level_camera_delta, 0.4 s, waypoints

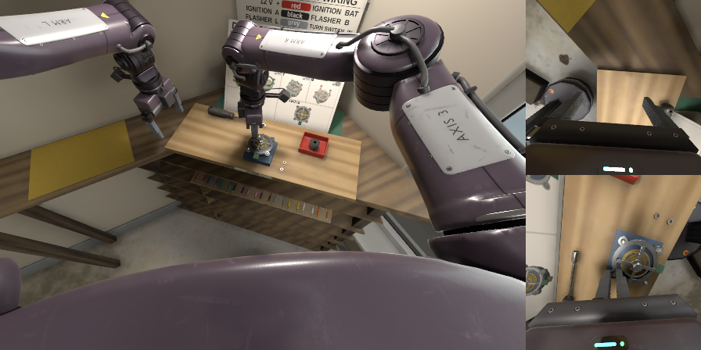R -26 513 465, 0 100 0, 6 0 -100, 9. L -296 476 476, 0 100 0, 32 0 95, 110. Base. Camera 590, 0 86 50, 100 0 0

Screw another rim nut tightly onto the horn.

R500500500500598500491 L500501500500500500500 B500500500
